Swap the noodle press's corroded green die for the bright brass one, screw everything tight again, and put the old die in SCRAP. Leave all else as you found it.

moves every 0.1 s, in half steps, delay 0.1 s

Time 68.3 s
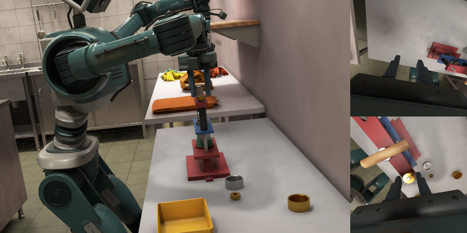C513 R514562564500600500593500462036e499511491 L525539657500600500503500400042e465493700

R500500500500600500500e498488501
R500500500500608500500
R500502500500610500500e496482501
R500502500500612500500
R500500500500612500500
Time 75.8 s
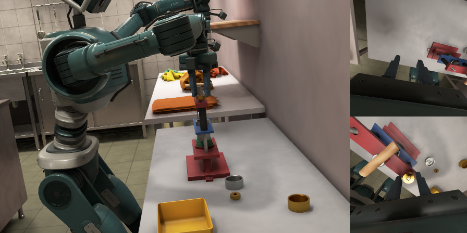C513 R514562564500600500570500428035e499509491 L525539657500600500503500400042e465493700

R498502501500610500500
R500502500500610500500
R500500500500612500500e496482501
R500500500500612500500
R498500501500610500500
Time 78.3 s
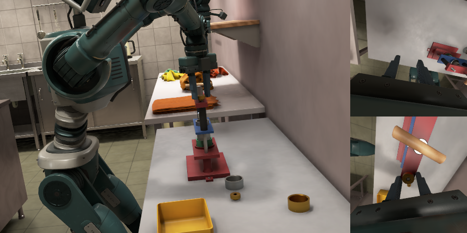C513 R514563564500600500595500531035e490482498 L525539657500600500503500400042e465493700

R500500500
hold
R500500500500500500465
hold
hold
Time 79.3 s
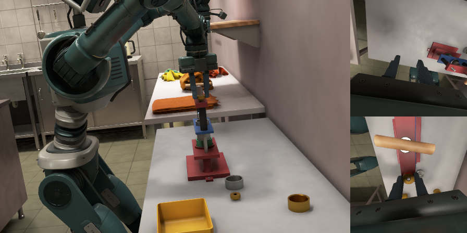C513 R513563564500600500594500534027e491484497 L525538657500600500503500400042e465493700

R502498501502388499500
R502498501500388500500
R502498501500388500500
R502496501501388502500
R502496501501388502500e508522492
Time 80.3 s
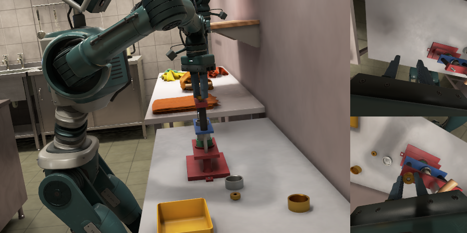C513 R514563564500600500425500566027e496497492 L525539657500600500503500400042e465493700

R501494502501390502500
R501494502501390502500
R501494502501390502500e503512497
R502492501501390502500
R502492501501390502500
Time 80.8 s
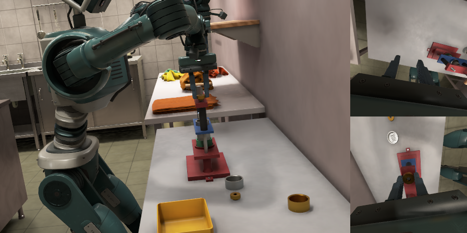C513 R514563564501600500405501470027e497502491 L525538657500600500503500400042e465493700

R502492501501388502500
R502492501499388502500
R502492501499390502500e505510503
R502490501500390500500e502506501
R502490501500390500500e502508501
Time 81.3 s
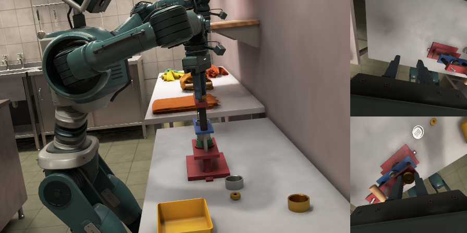C513 R513563564500600500478500402027e498507491 L525538657500600500503500400042e465493700

R502490501500390500500e503508503
R503490503500388500500
R503490503500388500500
R503488503500390500500
R501488504502398499500
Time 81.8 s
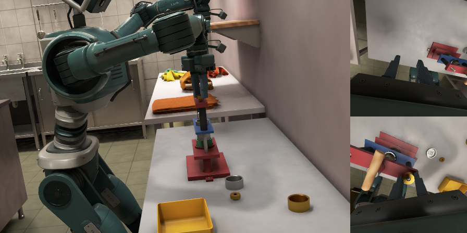C513 R513563564500600500573500431027e499511491 L525538657500600500503500400042e465493700

R501488504502436499500
R501488504502476499500
hold
hold
R501488504502500499510
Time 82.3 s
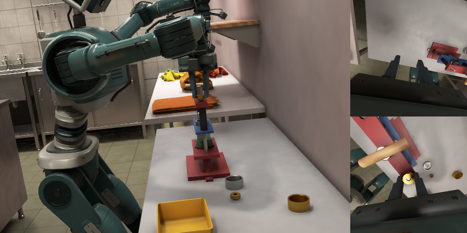C513 R514563564500600500594500465027e500513491 L525539657500600500503500400042e465493700

R501488504502502499508
hold
R500500500
R499502498500508500500
R499502498500544500500e498492499
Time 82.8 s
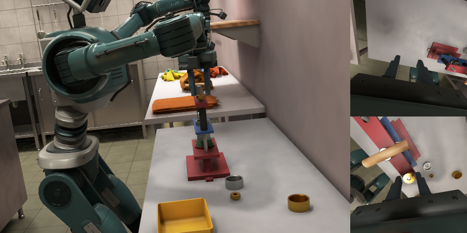C513 R514561564500600500593500463035e500512491 L525539657500600500503500400042e465493700

R500502500500584500500
R500502500500604500500e496482501
R500502500500608500500
R500502500500608500500
R500502500500608500500
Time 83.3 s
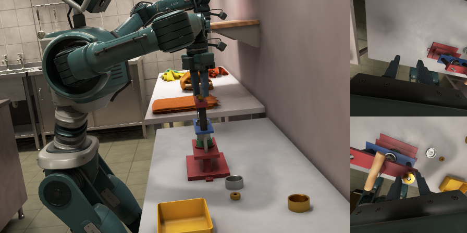C513 R514562564500600500537500407035e499508491 L525539657500600500503500400042e465493700

R500502500500608500500e496484501
R500502500500608500500
R500500500499608498500
R500500500499608498500
R500502500500608500500e496484501
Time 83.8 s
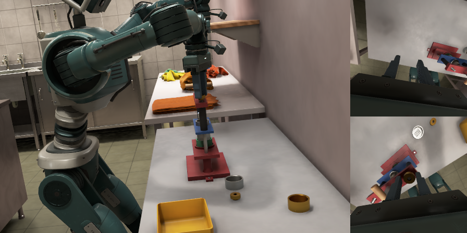C513 R514562564500600500449500414035e498505491 L525539657500600500503500400042e465493700

R500502500502608499500
R500502500500608500500e494480502
R500502500500600500500
R500500500500562500500
R500500500500522500500
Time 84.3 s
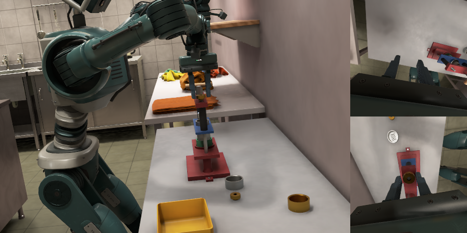C513 R514563564500600500400500501035e497501492 L525539657500600500503500400042e465493700

hold
R500500500500500500465
hold
hold
hold
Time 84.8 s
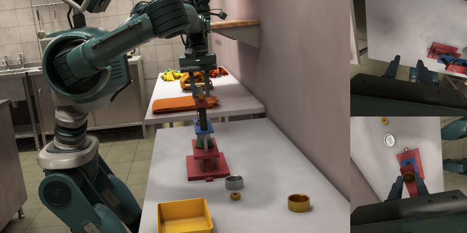C513 R514563564500600500400500505028e497501492 L525539657500600500503500400042e465493700

R502500499499496498500
R502498499499478498500
R502496499500458500500
R502496499500450500500
R502494499500448500500
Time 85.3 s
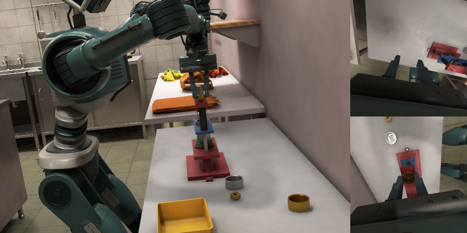C513 R513563564500600500401500485027e497502492 L525539657500600500503500400042e465493700

R502492499500448500500
R502496499500448500500e499500498
R502496499500448500500
R502496499500450500500
R502498499499470498500
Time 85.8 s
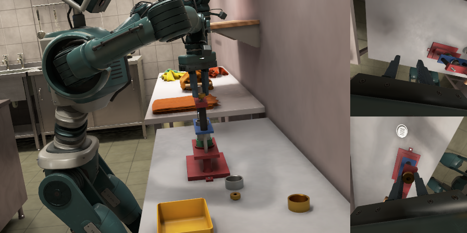C513 R513561564499600500417500444027e497503491 L525538657500600500503500400042e465493700

R502500499501490498500
hold
R502500499500500500500
hold
R502496499 L499500498
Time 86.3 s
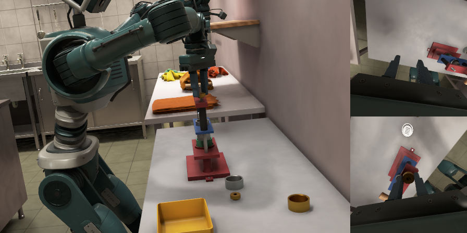C513 R513561564500600501426500433027e497504491 L525539657500600500503500400042e465493700

R502484499 L498500486
R505468496 L496500470
R526460480500494500500 L492500448
R546462462500486500500 L490500428
R564484447500480500500 L487500410e532472460
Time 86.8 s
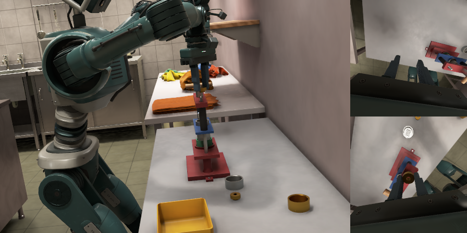C513 R517554562500600500428500430027e496502489 L524539649500600500503500400042e469491696

R576510437500476500500 L486500404e535470453
R574538438500474500500 L485502402e536470449
R568556446500470500500 L485502402e536474444
R558574455499468498500 L485502402e537476438
R548588462499466498500 L486504404e536478434
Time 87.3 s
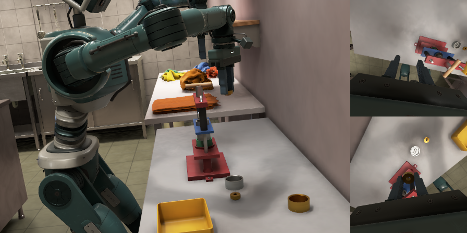C513 R536562546499600501447500415027e495511483 L520539622500600500503500400042e478483682

R535596469499466498500 L485506402e535480432
R527600476500466500500 L486510404e534484428
R520602484500468500500 L486514404e531488425
R515604487500468500500 L486516406e529492424
R512604490500470500500 L487522414e525498427
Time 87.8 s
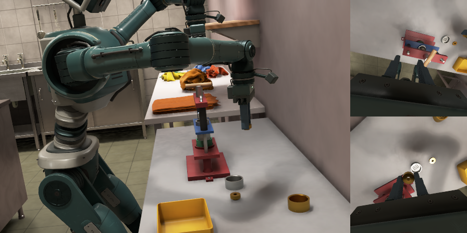C513 R544589539500600500476500403027e497524483 L517541596500600500503500400042e487479662

R509604493499472498500 L488530427e522504436
R505602496499476498500 L490530451
R504592499502480499500 L495526476
R500568500502486499500 L500516492
R500544500500492500500
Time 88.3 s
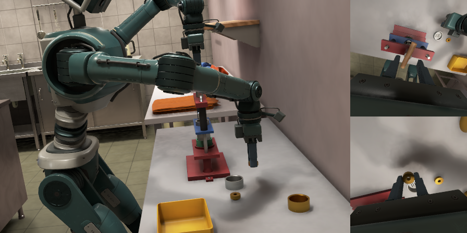C513 R546614538500600500497500400027e498534486 L514548582500600500503500400042e491480652

R500520500
hold
hold
hold
R500500500
R500504500
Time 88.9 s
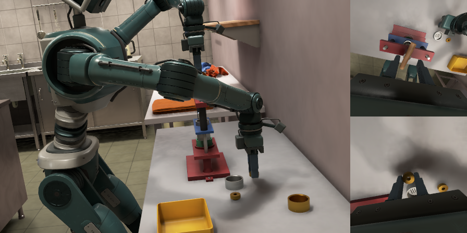C513 R546620538500600500501500400027e498537488 L515549581500600500502500400042e491480651

R499512498499500498500
R498518499
R498520499
R500518500
R500516500
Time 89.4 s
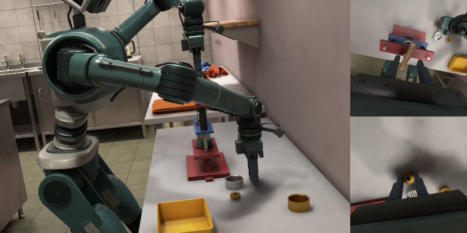C513 R546624537501600500501500400027e498540488 L515549581500600500503500400042e491480652

R500512500500500500519
R500506500
hold
hold
hold
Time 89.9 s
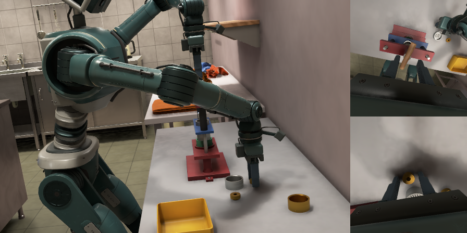C513 R546626538501600500501500400046e498541489 L515549581500600500503500400042e491480652

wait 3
L499506502501512502500
L497516503501524502500
L497534503500528500500
L497548503500524500500
L497552503500514500500
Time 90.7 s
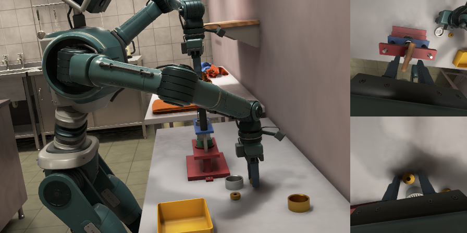C513 R546626537501600500501500400046e498540489 L514554582500600500486500401042e494484652

L498546501e509512495
L498536501
L500526500
L500514500
hold
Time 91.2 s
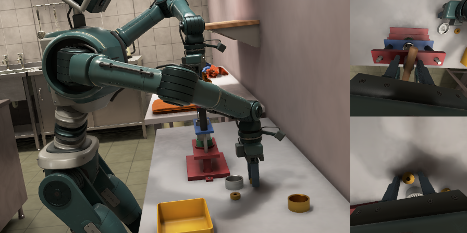C513 R546626537501600500500500400046e498540489 L514564582500600500482500402042e495487651

hold
L500500500500500500460
L500500500500500500460
L500500500500500500462
hold
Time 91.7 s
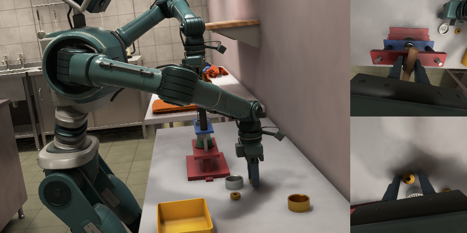C513 R546626537501600500501500400046e498540489 L514564582500600500482500402023e496487651

hold
hold
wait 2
R500486500 L500484500
R500466500 L500466500
R500440500 L502442499
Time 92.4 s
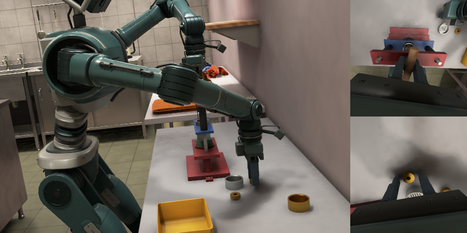C513 R546624537501600500501500400046e498540488 L514562582500600500482500402022e495487652

R498420501500500500495e498456484 L501424502
R496404501e498448484 L503412510500498500500
R493398504e496448485 L505410524500496500500
R491396507e496452487 L510432557500494500500
R488398510e496452493 L514458589500492500500
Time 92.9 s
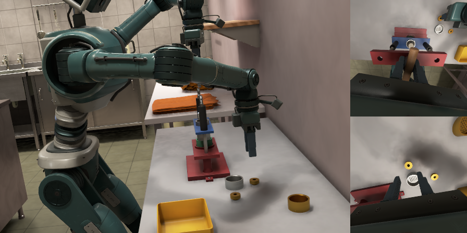C513 R545597538501600500501500400041e496526483 L515541589500600500485500401022e489480659

R485400514 L517480605500492500500
R480400518 L515488608500492500500e462510581
R473402522 L515494606502492499500e461514577
R466406526 L515494606502492499500e462520573
R458414535 L517496605500492500500e461522569
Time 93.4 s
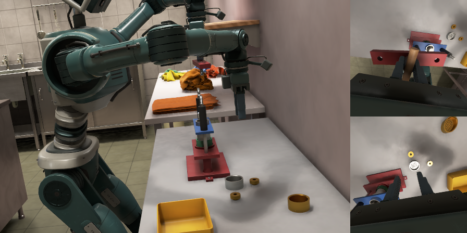C513 R538570543501600500501500400041e495513482 L519538618500600500493500400022e479483681

R450424543 L517498607500492500500e460526565
R439438550 L517498605502492499500e458526559
R431456557 L515496606502492499500e461528552
R427476560 L516496601500492500500e463528546
R433490556 L516496593500494500500e466524536
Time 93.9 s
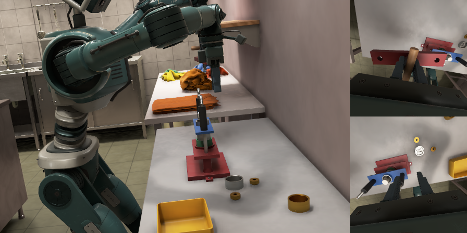C513 R522556557501600500501500400041e496505487 L523538647499600500500500400022e468491697

R449498541 L511496570e475516523
R466500526 L506496544502498499500
R483500513 L505496519
hold
hold
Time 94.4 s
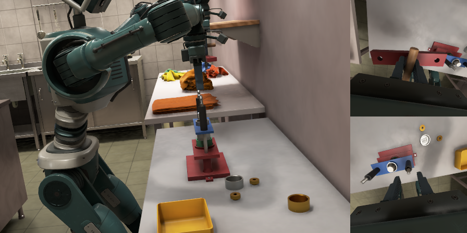C513 R513555564501600500501500400041e497503491 L525538658499600500502500400022e465494700

hold
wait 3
L498496499
hold
hold
hold
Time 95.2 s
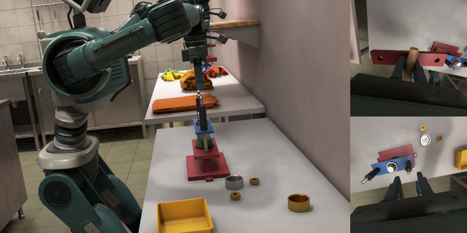C513 R513555564500600500501500400041e497503491 L525538657499600500502500400022e465494700

R500512500500502500500
R499528498
R499548498
R499560498
R498562501e506522500
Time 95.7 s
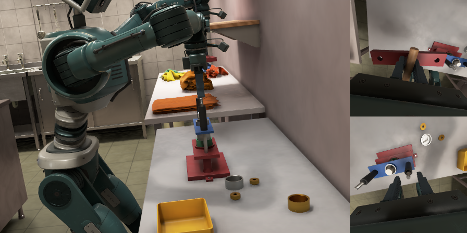C513 R514565564500600500500500400041e498508491 L525538657499600500502500400022e465494700

R498554501
R498542501
R499530498
R499514498
R500504500
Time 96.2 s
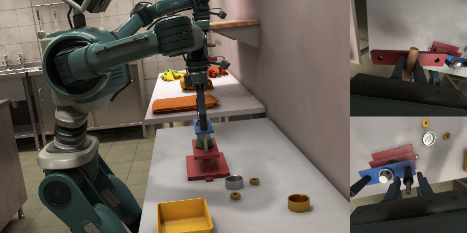C513 R513575564500600500500500400041e499512491 L525538657499600500502500400022e465494700

hold
R500500500500500500460
hold
hold
hold
hold
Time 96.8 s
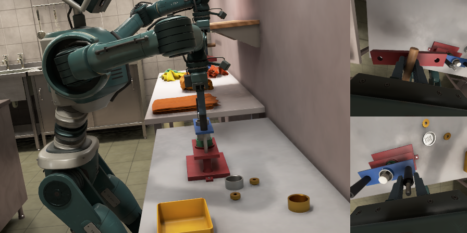C513 R514575564500600500500500400022e499512491 L525538658499600500502500400022e465494700

hold
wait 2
R500484500
R500468500
R500450500
R500438500
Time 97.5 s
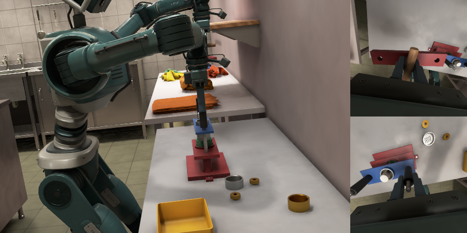C513 R514571564500600500500500400022e499509491 L525538658499600500502500400022e465494700

R500432500
R500432500
R500432500
R499434498e488462503
R498432492
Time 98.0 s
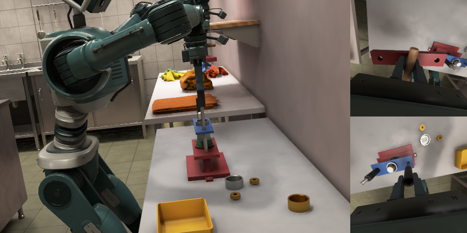C513 R514552564500600500500500400022e496501491 L525538658499600500502500400022e465494700

R497436482
R497466451
R493502421
R492538417
R493566429 L499496498
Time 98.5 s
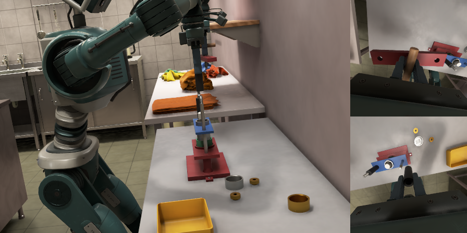C513 R512544552501600500500500400022e489502479 L525538658499600500502500400022e465494700

R494584448e475542453
R496592462e482544466
R496596472e489546476
R496600478e490542480
R498600484
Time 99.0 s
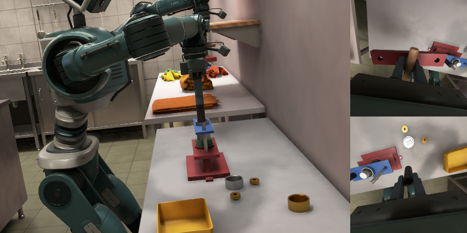C513 R511568540500600500500500400022e484514469 L525538657499600500502500400022e465494700

R499598488
R498600492
R498600494
R499592496
R499584498e508530508
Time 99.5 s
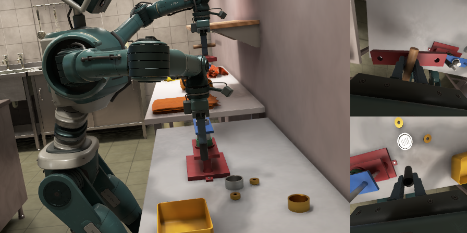C513 R511596537500600500500500400022e485526469 L525538657499600500502500400022e465494700

R499564498e507524509
R500540500e504520505
R500518500e500510500
hold
hold
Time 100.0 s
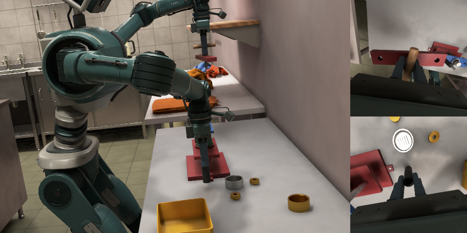C513 R511608537501600500500500400022e486530470 L525538657499600500502500400022e465494700

hold
R498508501501500502500
R498516501
R498520501
R500518500
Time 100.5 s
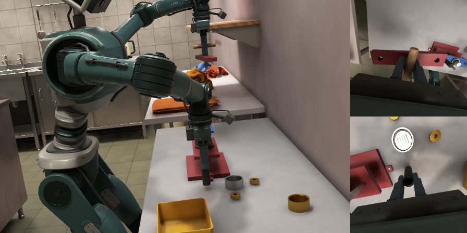C513 R511611537500600500500500400022e486532471 L525538657499600500502500400022e465494700

R500516500
R500516500500498500519
hold
R500502500500500500500
hold
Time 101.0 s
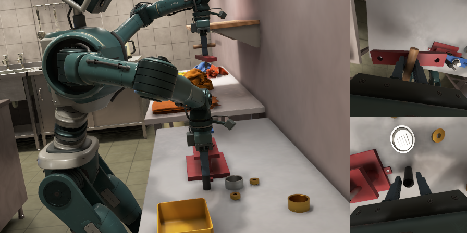C513 R511614537500600500501500400040e487533471 L525538657499600500502500400022e465494700

hold
hold
R500486500
R500468500
R500446500
R499430498
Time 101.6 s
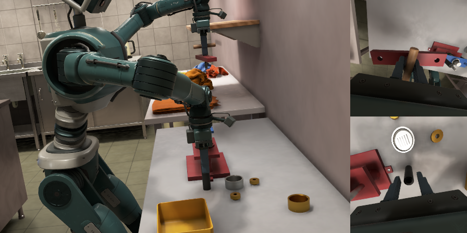C513 R511609537500600500500500400041e486530470 L525538657499600500502500400022e465494700

R499414498e493456490
R500402500e492450492
R500398500
R500398500
R502398506
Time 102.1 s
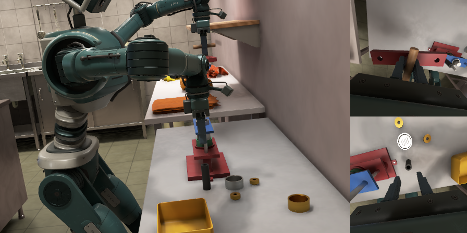C513 R511584537500600500501500400041e483519468 L525538658499600500502500400022e465494700

R502400516
R501406535e518452528
R502416553e528448542
R503436572
R504454588
